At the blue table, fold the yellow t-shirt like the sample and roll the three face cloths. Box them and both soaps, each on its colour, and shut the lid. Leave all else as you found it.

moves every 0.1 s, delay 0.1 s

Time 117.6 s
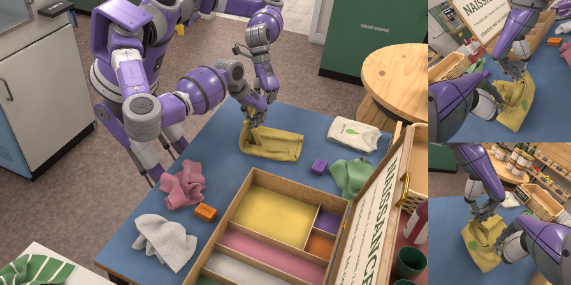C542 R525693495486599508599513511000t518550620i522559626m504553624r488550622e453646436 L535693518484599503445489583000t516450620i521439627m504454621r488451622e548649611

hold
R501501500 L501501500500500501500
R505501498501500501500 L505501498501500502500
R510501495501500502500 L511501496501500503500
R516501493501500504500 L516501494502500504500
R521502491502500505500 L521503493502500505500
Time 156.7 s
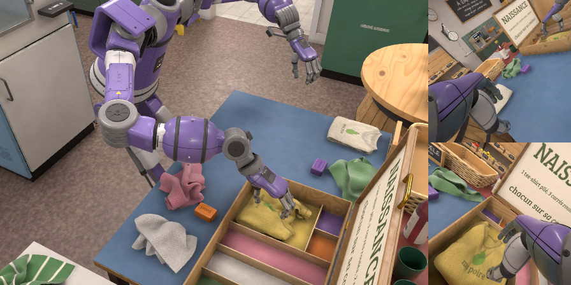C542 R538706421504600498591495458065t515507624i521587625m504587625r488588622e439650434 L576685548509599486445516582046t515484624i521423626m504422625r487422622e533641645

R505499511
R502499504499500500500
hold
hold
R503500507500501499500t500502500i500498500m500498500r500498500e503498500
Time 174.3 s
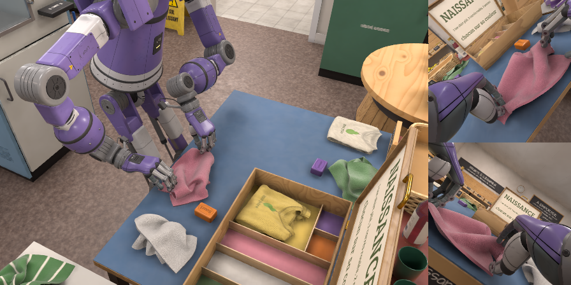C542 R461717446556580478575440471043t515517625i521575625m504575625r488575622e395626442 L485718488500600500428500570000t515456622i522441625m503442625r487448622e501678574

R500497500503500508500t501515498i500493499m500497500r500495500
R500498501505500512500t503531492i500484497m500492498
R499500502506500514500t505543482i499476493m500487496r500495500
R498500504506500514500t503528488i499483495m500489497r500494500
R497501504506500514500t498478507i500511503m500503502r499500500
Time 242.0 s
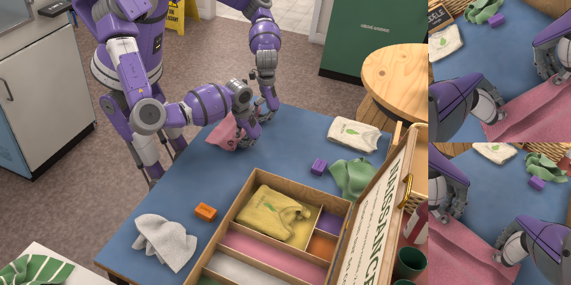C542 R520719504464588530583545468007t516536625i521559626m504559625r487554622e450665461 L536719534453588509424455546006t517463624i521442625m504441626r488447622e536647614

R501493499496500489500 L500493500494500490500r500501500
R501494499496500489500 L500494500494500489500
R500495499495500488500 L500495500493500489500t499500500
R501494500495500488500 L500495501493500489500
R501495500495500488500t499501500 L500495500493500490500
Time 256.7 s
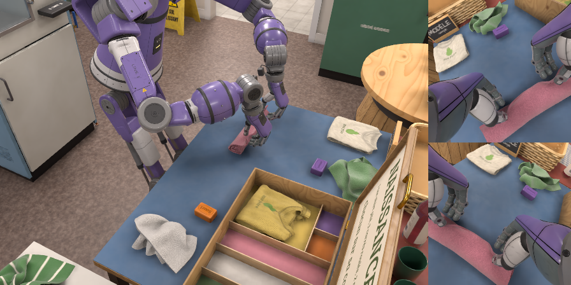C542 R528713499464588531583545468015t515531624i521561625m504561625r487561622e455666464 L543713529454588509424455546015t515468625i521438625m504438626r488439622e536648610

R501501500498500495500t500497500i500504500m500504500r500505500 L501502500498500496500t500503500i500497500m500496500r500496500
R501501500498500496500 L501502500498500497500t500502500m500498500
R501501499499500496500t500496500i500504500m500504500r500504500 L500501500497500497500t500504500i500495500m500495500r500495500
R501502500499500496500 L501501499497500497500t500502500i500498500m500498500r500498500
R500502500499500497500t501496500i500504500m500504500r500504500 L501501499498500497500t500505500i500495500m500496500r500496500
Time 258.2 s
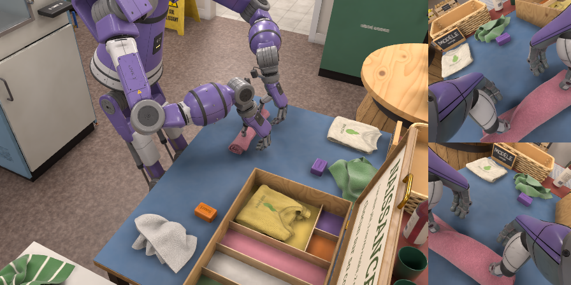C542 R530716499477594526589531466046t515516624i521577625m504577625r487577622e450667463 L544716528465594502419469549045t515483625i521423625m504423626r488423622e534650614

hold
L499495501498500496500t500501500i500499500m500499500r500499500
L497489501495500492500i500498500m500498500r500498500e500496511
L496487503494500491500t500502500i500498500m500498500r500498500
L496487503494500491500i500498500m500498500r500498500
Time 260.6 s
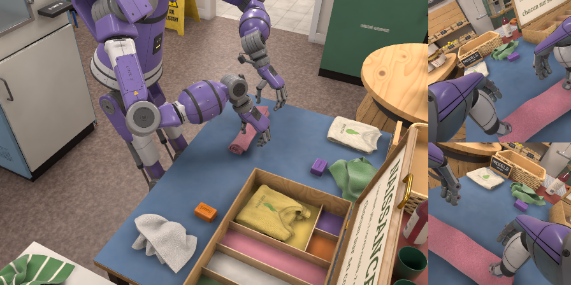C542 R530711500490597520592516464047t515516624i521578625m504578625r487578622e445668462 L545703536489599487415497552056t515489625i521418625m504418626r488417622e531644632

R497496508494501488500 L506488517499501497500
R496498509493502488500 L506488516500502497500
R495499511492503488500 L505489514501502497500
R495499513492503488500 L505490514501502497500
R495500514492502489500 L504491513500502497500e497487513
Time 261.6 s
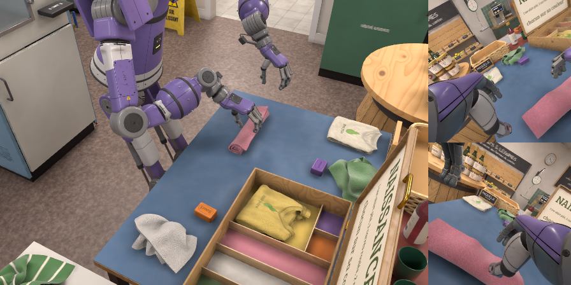C542 R526709511533594494585467459047t515516624i521578625m504578625r487578622e433679473 L550692551500599487419507558056t515489625i521418625m504418626r488417622e525633647

R497503515492502489500 L503493514501501497500
R497505516491502489500t500498500i500502500m500502500r500502500 L503494515501502496500
R498508515491502489500 L502495515502502495500
R498510515491502490500t500498500 L501496515502501495500
R499509513493502492500 L501496512502501495500
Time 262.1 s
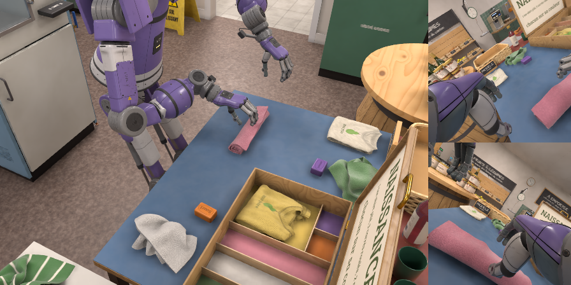C542 R525711517548585480576448462050t515515624i521579625m504580625r487580622e430683481 L552689558505599489421511560056t515489625i521418625m504418626r488417622e522629652

R500507510495501494500 L500497509
R500505505 L500499505
R500502502499500499500 L500500502500500499500
hold
hold
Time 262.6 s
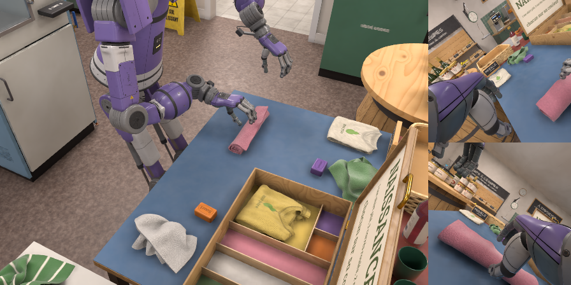C542 R525713521556578473570438465051t515514624i521580625m504580625r487580622e430685486 L552688562511599491422514561056t515489625i521418625m504418626r488417622e520627655

hold
hold
hold
L500499500
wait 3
R503505497503500505500t500498500i500502500m500502500r500502500
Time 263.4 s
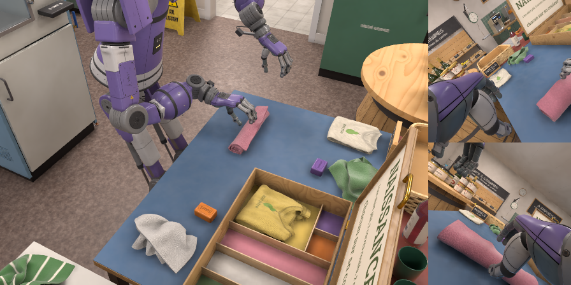C542 R525713521556579473570438465051t515514624i521580625m504580625r487580622e430685486 L552688562511599491422514561056t515489625i521418625m504418626r488417622e520627655

R507509496505500510500i500503500m500503500r500503500e509498496
R507508496506500512500t500497500i500503500m500503500r500503500
R506506497505500511500t501500500i499500500m500499500r500499500
R503505498503500507500r500499500
R502503499t500504500i500497500m500498500r500497500 L500500500
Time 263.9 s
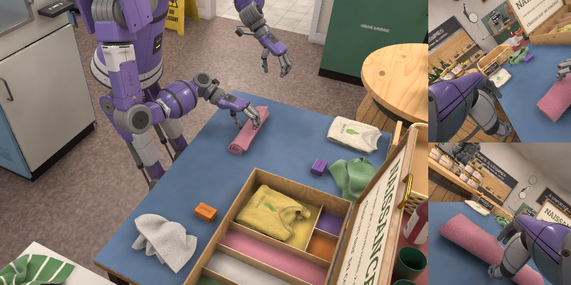C542 R528717520541589479580454461055t515512624i521582625m504581625r487582622e434684485 L552688562511599491422514561056t515489625i521418625m504418626r488417622e520627655

R501502499t500506500r500495500
R501502499500500499500t501516498i500492499m500496499r500495500
R501502499t500502500i500497500m500496500r500498500
R501502500t501514498i500491499m500494500r500495500
Rt502528492i500483497m500490499r500494500
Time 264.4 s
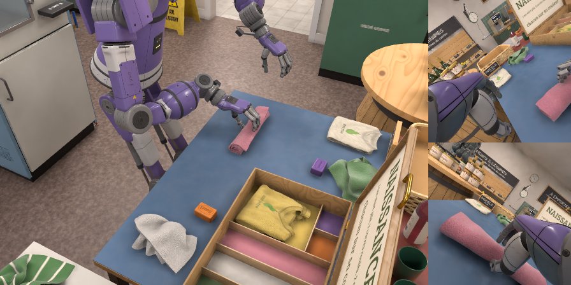C542 R528718519542589479579454461040t516521624i521576625m504577625r487577622e434684485 L552688562511599491422514561056t515489625i521418625m504418626r488417622e520627655

R501501500t504539485i499476494m500487497r500494500
R501502500500500499500t503526489m500488497r500493500
Rt502515494i499486496r500493500
R500502500t501507498i500490498m500496500r500497500
R500502499t500494502i501497500m500499500
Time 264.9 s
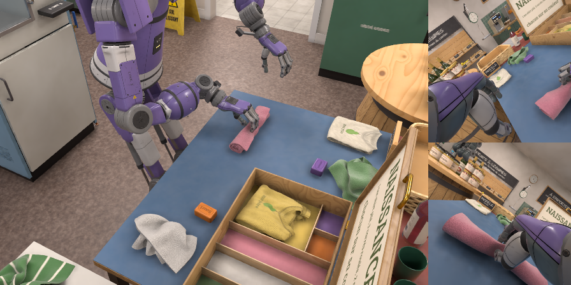C542 R529719519543588479579453461009t516542620i520565624m504566624r487566622e434684486 L552688562511599491422514561056t515489625i521418625m504418626r488417622e520627655

R500502499499500500500t499485504i501502501m500501501r500502500
Rt499490504i500503501m500499501r500499500
Rt499495502i500502501m500501501r500497500
R501501500500500499500t500509498i500496499m500499499r500496500
Rt502523492i500487496m501494498r500496500
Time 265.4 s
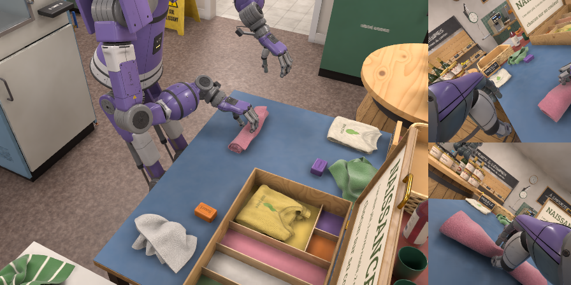C542 R529720519543588479579452461023t515530624i521568625m504567625r487565622e434684486 L552688562511599491422514561056t515489625i521418625m504418626r488417622e520627655

Rt504533485i499481493m501490496
R500501500t504533482i499479492m501489496
Ri499478492
Rt505530483m500489496r500498499
R500501500500500499500i499477491m500488496
Rt505531482r500497500
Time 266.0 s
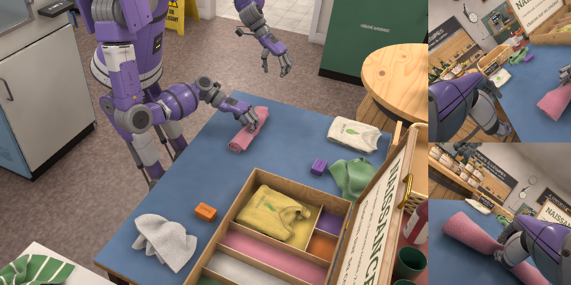C542 R529720519544587479578451461007t516542621i522564625m504565624r487563622e434684486 L552688562511599491422514561056t515489625i521418625m504418626r488417622e520627655

R500502500i498476491m500487496
Rm500487495r500497500
Rt504532481i497476490r500497499
R500502500499500500500t505533481i498475490m501487495r500497499
hold
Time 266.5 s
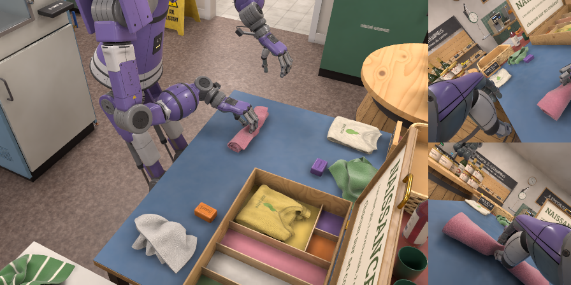C542 R529720519545587478578450462006t514542621i517563625m504563625r487561622e433684486 L552688562511599491422514561056t515489625i521418625m504418626r488417622e520627655

R500501499
Rm501487495r501497499
hold
R500499499501501502500t507534480m501486494
R501495498503501505500
R503489498504500508500i503474489
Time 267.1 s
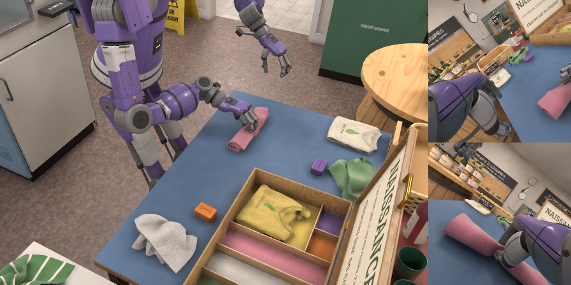C542 R529719519542588479579453461006t514542622i517563625m504563625r487560622e434684486 L552688562511599491422514561056t515489625i521418625m504418626r488417622e520627655

R504482497505500510500r500497500
R505477497506498511500m500486494e516494492
R505476497505495512500i496475489
R506474494504493511500t504535479r500497499
R506473491504492511500m500486494r500497499
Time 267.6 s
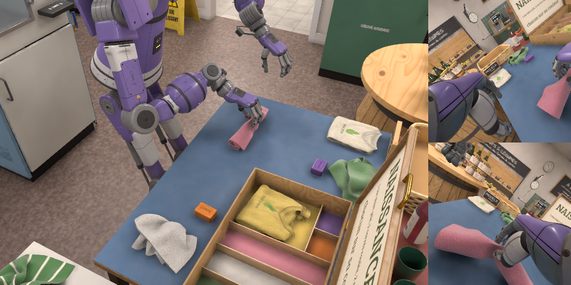C542 R531708518525596489589473463006t519541622i526561625m504562625r487559623e441681481 L552688562511599491422514561056t515489625i521418625m504418626r488417622e520627655

R506472489504492510500
R505472488504491510500
R504475489504492509500t502537478e517485483
R504479490503494507500r500498499e515486485
R503487493502496504500
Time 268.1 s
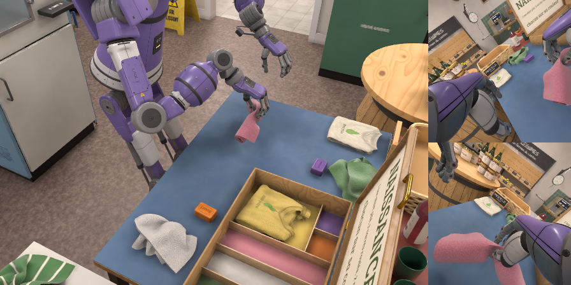C542 R532696513511599497596488474006t519540623i527561625m504561625r487558622e448676475 L552688562511599491422514561056t515489625i521418625m504418626r488417622e520627655

R501495498501498502500
hold
Rr501498500
hold
hold
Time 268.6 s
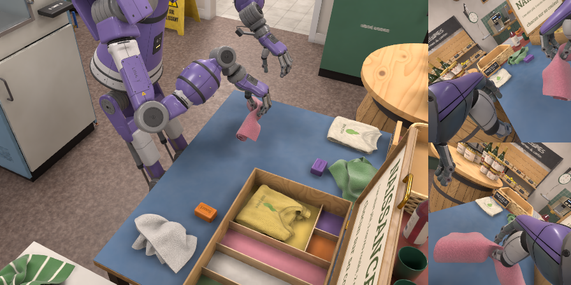C542 R533694512508600498597491476006t519540623i527561625m504561625r487557622e450674472 L552688562511599491422514561056t515489625i521418625m504418626r488417622e520627655

Rr500498499
hold
hold
hold
hold
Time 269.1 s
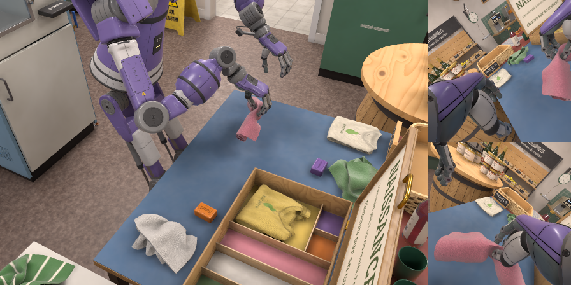C542 R533694512509600498597491476006t519540623i527561625m504561625r487557622e450674473 L552688562511599491422514561056t515489625i521418625m504418626r488417622e520627655

R501497496500497500500 L499499499
R502494493499494501500 L498497499500501500500
R503491489499490501500 L497495498
R503490487499488502500 L496494498501501500500
R503489484500486502500 L495494497500501501500
R503488484500486502500 L495494497500502500500
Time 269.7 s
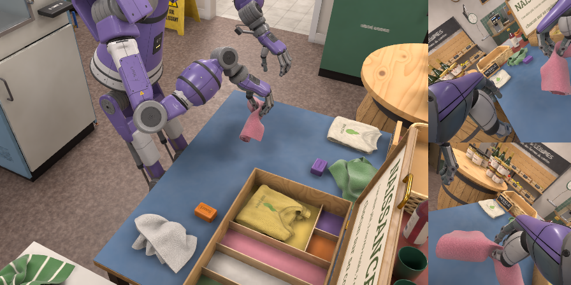C542 R534691508507600498599493488006t520540623i527561625m504561625r487557622e450670467 L551686562511599491423514562056t515489625i521418625m504418626r488417622e520627655

R503488484499486502500 L496494497500502500500
R503488485499486502500 L496494497
R504487485499485502500 L496493497500501500500
R504488485500486502500 L495493497500502500500
R504488485500486502500 L495493497
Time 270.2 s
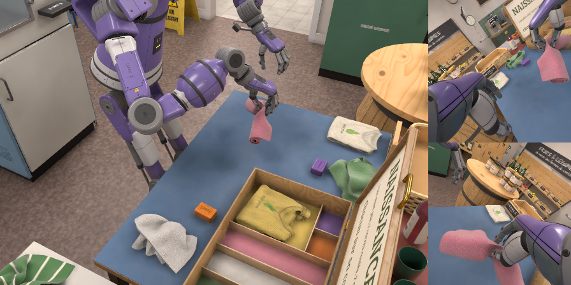C542 R536685500504600497599496514005t521540623i527561625m504561625r487557622e450662458 L549683560510599491424514564056t515489625i521418625m504418626r488417622e520626655

R503487484500486502500m500487495 L495494497500502500500
R503487485499486502500 L496494497
R504488484499485502500i493476489 L496494497500501500500
R504488485499485502500t500538477 L495493497500501500500
R504487484500486502500i494475489r500499500 L495493497500502500500
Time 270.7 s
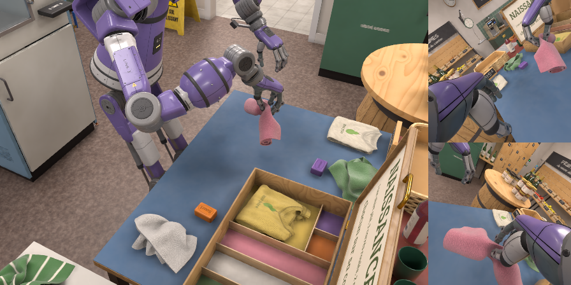C542 R538678491501600497591500541005t522540623i525561625m503559625r488556622e452653452 L546679558510599490426514566056t515489625i521418625m504418626r488417622e521625655

R503487485500486502500 L495493497500502500500
R503488485500486502500 L496494498
R503488485499486502500i498473488r500499500 L495494497500501501500
R504487485499486502500 L496494497500502500500
R504488485499486502500 L497495497500502500500
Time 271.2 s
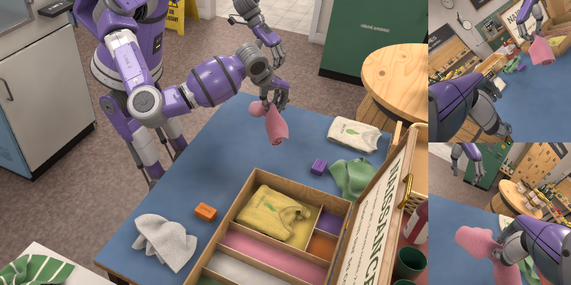C542 R539671483499600496578504562004t521541623i522562625m503558625r487555622e457646450 L544676557509599490428514568056t515489625i521418625m504418626r488417622e522625654

R503488486499487502500 L499496498
R502493491499492501500
hold
R500500500500499500500
hold
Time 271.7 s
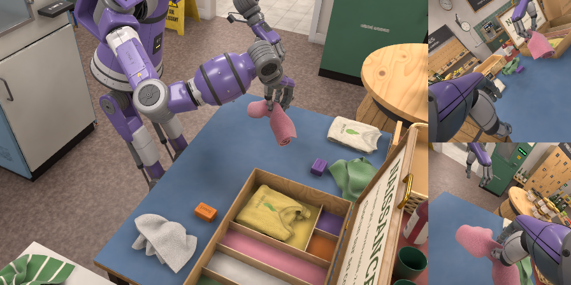C542 R541668479498600495568506573004t522541623i522562625m503558625r487555622e460643450 L543674556509599490429514569056t515489625i521418625m504418626r488417622e522625654

hold
hold
B500499500
B501496500
B502491500
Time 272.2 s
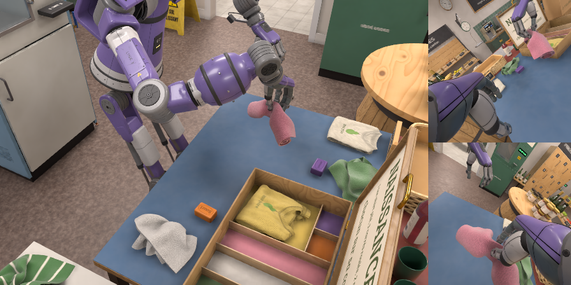C542 R541668479498600495568505574004t522541623i522562625m503558625r487555622e460643449 L543674556509599490429514569056t515489625i521418625m504418626r488417622e522625653

L499500499 B503486500
B504482500
B505478500
B506475500
B507471500
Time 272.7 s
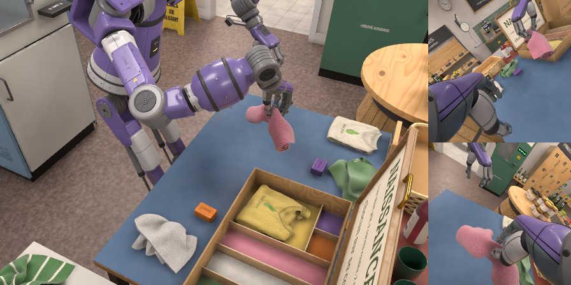C542 R539668471498600495568505574004t522541623i522562625m503558625r487555622e458643442 L541674549509599490429514569056t515489625i521418625m504418626r488417622e520625646

B508469500
B508466500
B508464500
B509462500
B509461500
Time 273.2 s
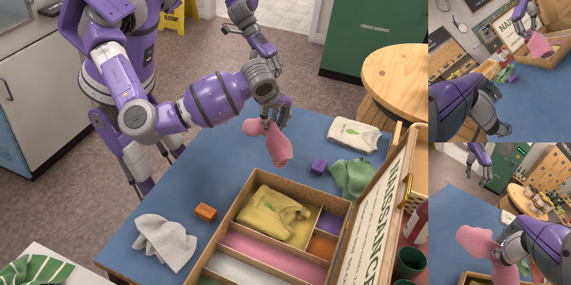C542 R535668455498600495568505574004t522541623i522562625m503558625r487555622e454643426 L538675532509599490429514569056t515489625i521418625m504418626r488417622e516625630

B509460500
B509459500
B510459500
B510461500
B509463500
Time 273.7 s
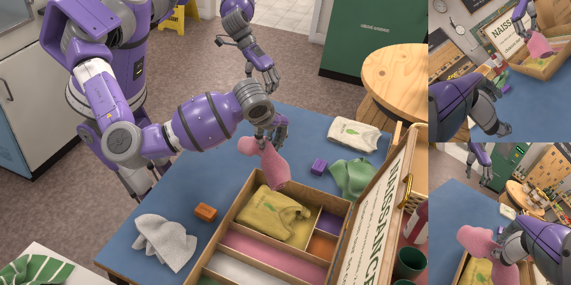C542 R530668434498600495568505574004t522541623i522562625m503558625r487555622e449643405 L533674511509599490429514569056t515489625i521418625m504418626r488417622e512625609

B508464500
B507466500
B507468500
B507471500
B507474500
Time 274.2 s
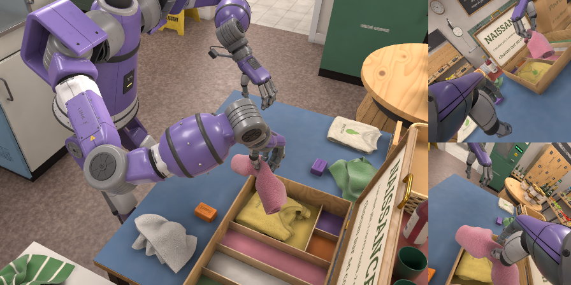C542 R526668416498600495568505574004t522541623i522562625m503558625r487555622e445643387 L528674493509599490429514569056t515489625i521418625m504418626r488417622e507625591

B505478500
B504482500
B503486500
B502490500
hold
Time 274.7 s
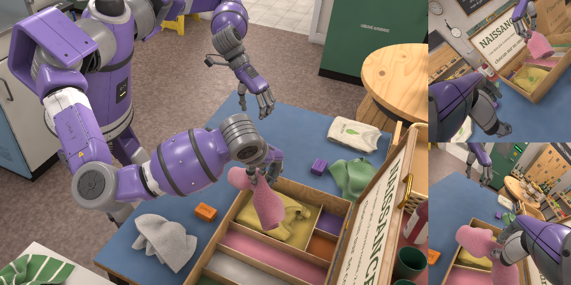C542 R523668404498600495568505574004t522541623i522562625m503558625r487555622e443643375 L526674481509599490429514569056t515489625i521418625m504418626r488417622e505625579

hold
hold
hold
hold
hold
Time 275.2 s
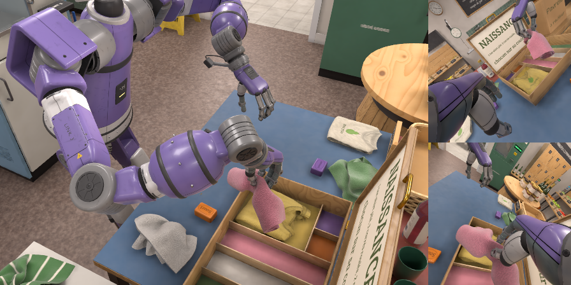C542 R523668404498600495568505574004t522541623i522562625m503558625r487555622e442643375 L526674481509599490429514569056t515489625i521418625m504418626r488417622e505625579

R500501500 L500501499e499506500
R500508501500500501500e502511501 L500508498501501501500e495531498
R500519500e504525501 L499525501502500503500e493547499
R499528500501500502500e504535500 L497544504503499506500e496545500
R500527500e504536499 L496551504503499506500e500537499
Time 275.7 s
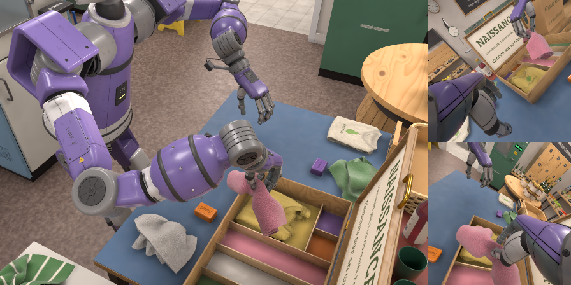C542 R523672404497600495568506574004t522541623i522562625m503558625r487555622e443648375 L525679481507599491429511570056t515489625i521418625m504417626r488417622e503635578

R500524500e503533499 L495548502503500505500e502532498
R500520500499500499500e503529498 L495541502502500505500e502529499
R501516500e504526498 L496533502502500504500e502526499
R501512500e505524498 L497526502501500503500e503523500
R501504500500499499500e505516498 L498514501e503515500
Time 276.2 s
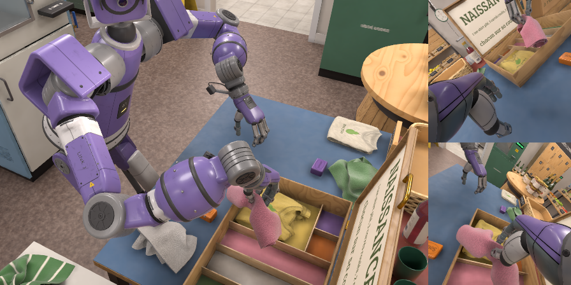C542 R523685404497600495568506573004t522541623i522562625m503558625r487555622e445667374 L522704483497600496428500569056t515489625i521418625m504417626r488417622e504654578

Re503506499 Le502506500
hold
L500501500
hold
hold
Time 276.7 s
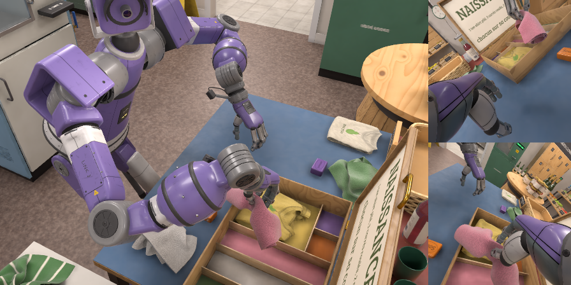C542 R523685404498600495567505574004t522541623i522562625m503558625r487555622e446668374 L522706483496600496428500570056t515489625i521418625m504417626r488417622e504656578

hold
hold
R502501497498499501500
R505503493497497502500
R508505489496495504500
R510506487495493505500
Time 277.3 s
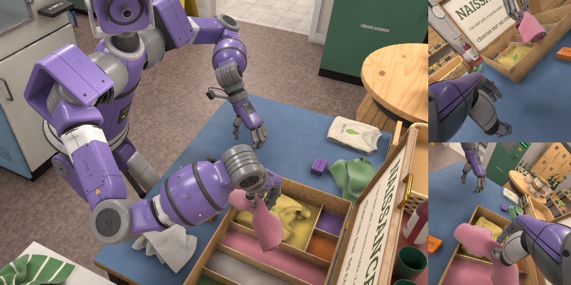C542 R525686402496600492565508575004t523541623i522562625m503557625r487555622e447668374 L522706483496600496428500570056t515489625i521418625m504417626r488417622e504656578

R512506485494492504500
R512507485494492504500t499538477
R512507484494492505500m502490495
R512507485494492505500
R512506485493492505500i498473488
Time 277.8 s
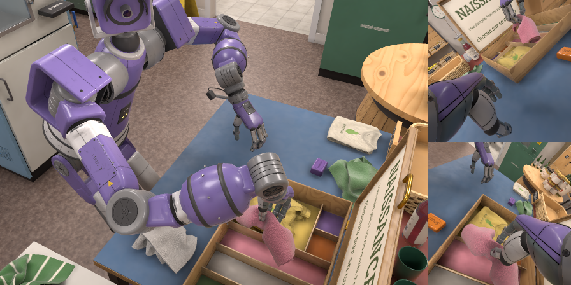C542 R531689394490598482553521582003t524541623i522562625m504557624r487555622e456662377 L522706483496600496428500570056t515489625i521418625m504417626r488417622e504656578

R511506486494493504500r500499500
R510505489495494503500m500490495
R507504491496496502500
R503502495497497502500i500472488
hold
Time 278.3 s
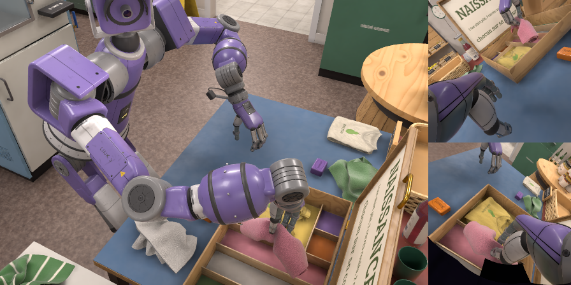C542 R535692387486595472542531585002t523542623i520562625m503556624r487554622e464656381 L522706483496600496428500570056t515489625i521418625m504417626r488417622e504656578

hold
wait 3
R501501501
hold
hold
hold
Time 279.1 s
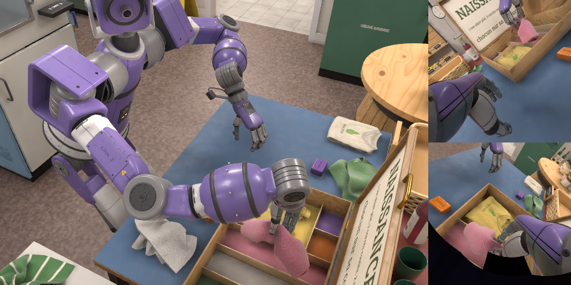C542 R535692388486595472542532585003t524541623i521562625m503556624r487554622e465656381 L522706483496600496428500570056t515489625i521418625m504417626r488417622e504656578

hold
hold
hold
hold
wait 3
R500501500501498500500
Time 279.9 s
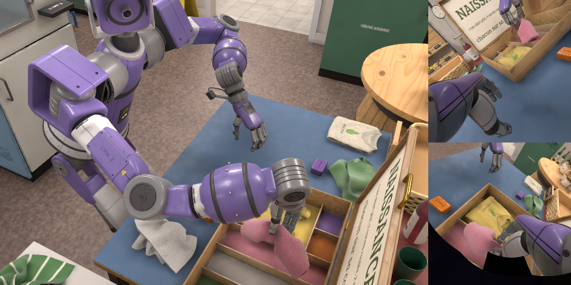C542 R535692388486595472542532585003t524541623i521562625m503556624r487554622e465656381 L522706483496600496428500570056t515489625i521418625m504417626r488417622e504656578

R500502499501496499500
R499503499502494499500
R499503498502492499500
R499504498503490500500
R499504498503490500500
